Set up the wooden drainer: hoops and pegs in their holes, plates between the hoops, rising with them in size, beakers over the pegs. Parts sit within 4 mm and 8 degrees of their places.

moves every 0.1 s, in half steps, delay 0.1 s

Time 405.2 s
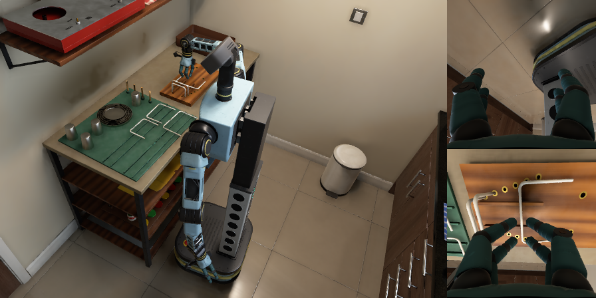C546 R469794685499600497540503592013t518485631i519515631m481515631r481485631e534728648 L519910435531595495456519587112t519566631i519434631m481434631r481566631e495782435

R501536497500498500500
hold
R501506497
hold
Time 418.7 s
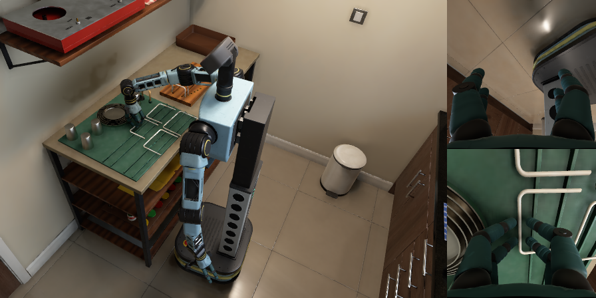C546 R409812590513599493588485455014t518485631i519514631m481514631r481486631e476742610 L519910435531595495456519588112t519566631i519434631m481434631r481566631e496782435

R503508501
hold
hold
hold
Rt500504500i500495500m500495500r500504500
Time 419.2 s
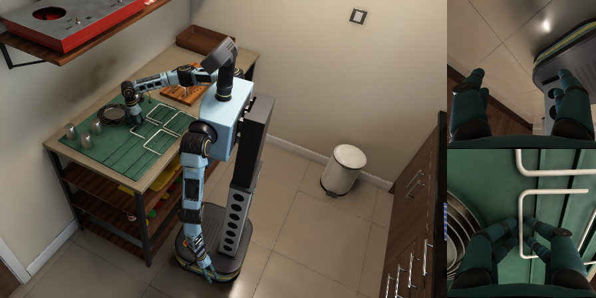C546 R409813591512599493588486454014t518485631i519514631m481514631r481486631e476742610 L519910435531595495456519588112t519566631i519434631m481434631r481566631e496782435

hold
Rt500504500i500495500m500495500r500504500
Rt500504500i500495500m500494500r500504500
Rt500504500i500495500m500494500r500504500
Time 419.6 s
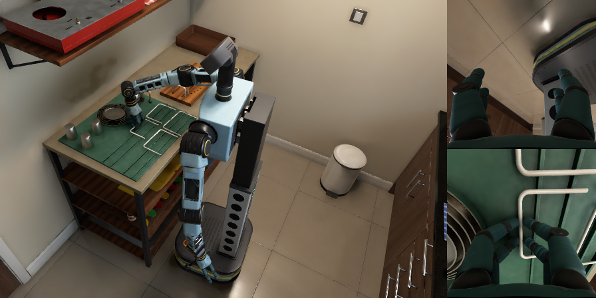C546 R410813591512599494588486454004t518490631i519509631m481509632r481489631e476742610 L519910435531595495456519588112t519566631i519434631m481434631r481566631e496782435

Rt500501500i500497499m500497499r500502499
Rt500505497i500491495m500491495r500509495
Rt500509495i500485492m500485491r500516492
Rt500511494i500483491m500483490r500518491
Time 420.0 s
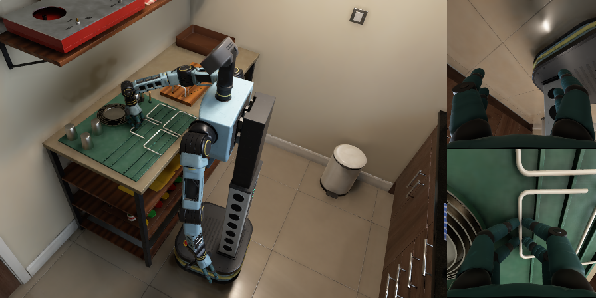C546 R409813591512599494588486454001t518491630i519508631m481507631r481490630e476742610 L519910435531595495456519588112t519566631i519434631m481434631r481566631e496782435

Rt500510495i500484492m500484491r500517492
Rm500484492
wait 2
R503496501
R502492499
R502486499
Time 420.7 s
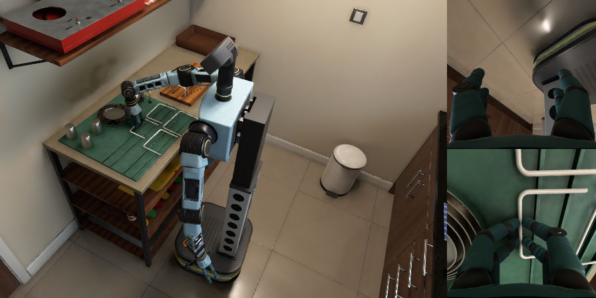C546 R409813590512599494588486454001t518491630i519508631m481507631r481491630e476742611 L519910435531595495456519588112t519566631i519434631m481434631r481566631e496782435

R503480501
R503472501
R503468501
R502468499
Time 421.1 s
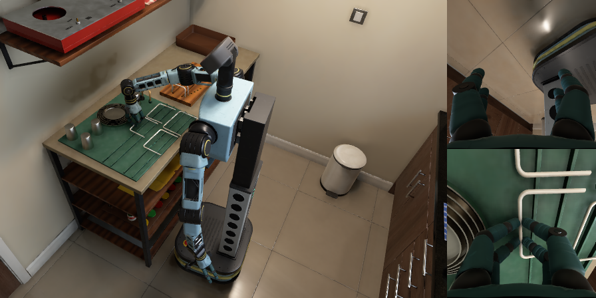C546 R409809591512599494588486454001t518491630i519508631m481507631r481491630e476741612 L519910435531595495456519588112t519566631i519434631m481434631r481566631e496782435

R502472499
R502480499
hold
hold
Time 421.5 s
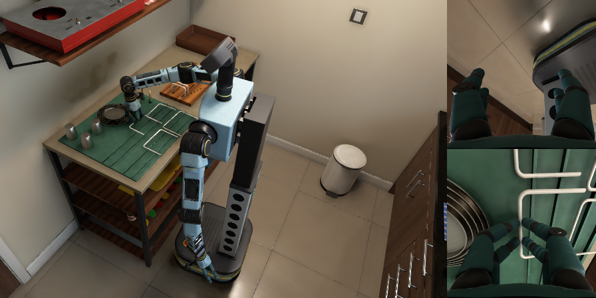C546 R409806590512599494588486454001t518491630i519508631m481507631r481491630e476739613 L519910435531595495456519588112t519566631i519434631m481434631r481566631e496782435

hold
hold
R503478501
R503456501
R503434501
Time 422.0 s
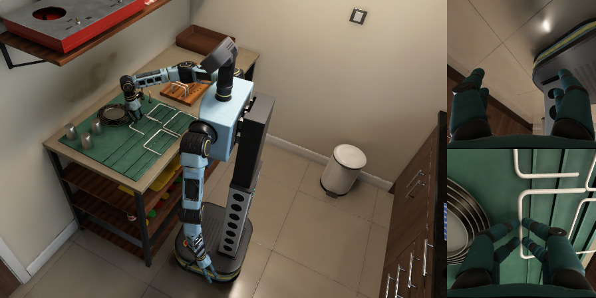C546 R409803590512599494588486454001t518491630i519508631m481507631r481491630e476738613 L519910435531595495456519588112t519566631i519434631m481434631r481566631e496782435

R503424501
R504430500
R504446500
R503468501
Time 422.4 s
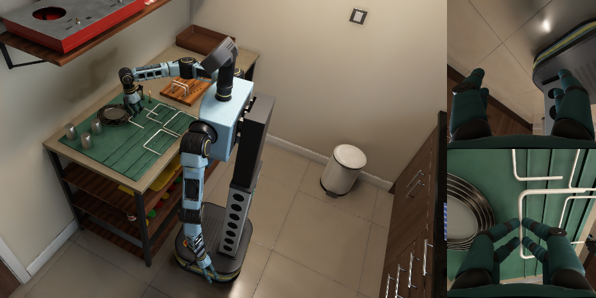C546 R410791591512599494588486454001t518491630i519508631m481507631r481491630e476733616 L519910435531595495456519588112t519566631i519434631m481434631r481566631e496782435

hold
hold
R502498499
hold
hold
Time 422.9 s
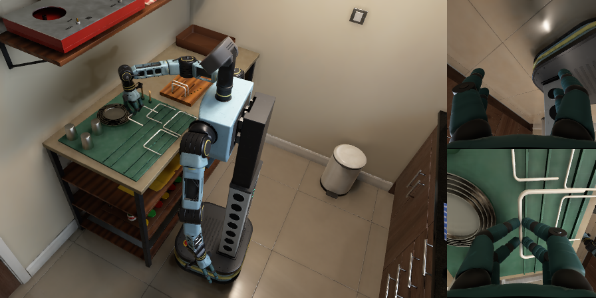C546 R409790591512599494588486454001t518491630i519508631m481507631r481491630e476733616 L519910435531595495456519588112t519566631i519434631m481434631r481566631e496782435

B499497501
B497487504
B494473509
B491460513
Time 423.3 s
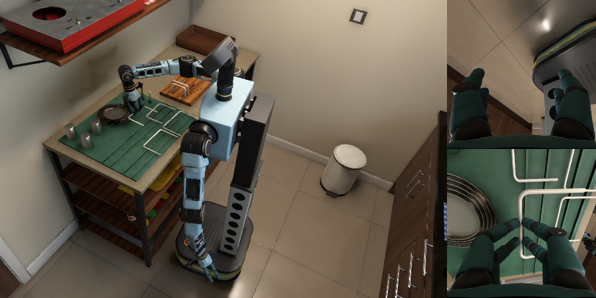C546 R411790593513599494588486455001t518491630i519508631m481507631r481491630e478733620 L523911439532595496454519587112t519566631i519434631m481434631r481566631e500782439

B489450516
B488444518
B487442519
B487444518
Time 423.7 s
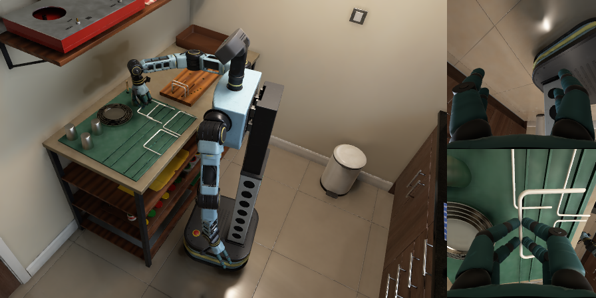C546 R420790608513599494591486460001t518491630i519508631m481507631r481491630e485733638 L540910460532595497450519584112t519566631i519434631m481434631r481566631e516782458

Rt500509497 B489449516
B491458514
B493470510
B496483505
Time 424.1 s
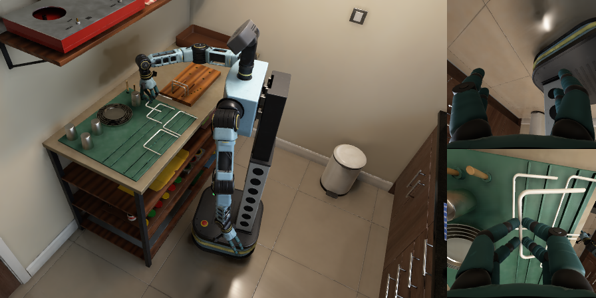C546 R427790622513599494592486464001t518491631i519508631m481507631r481491630e490733652 L553910478532595498446520582112t519566631i519434631m481434631r481566631e529782474

hold
hold
hold
hold
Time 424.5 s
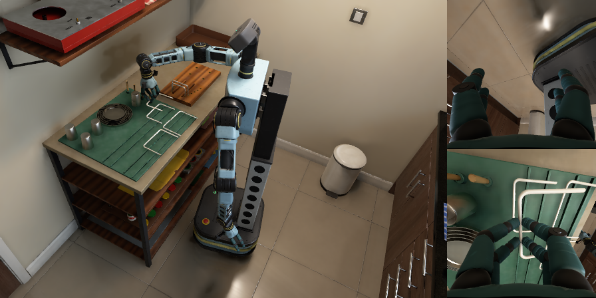C546 R426790620513599495592486464001t518491631i519508631m481507631r481491630e490733653 L552911478532595499446519582112t519566631i519434631m481434631r481566631e529782475

hold
hold
hold
hold
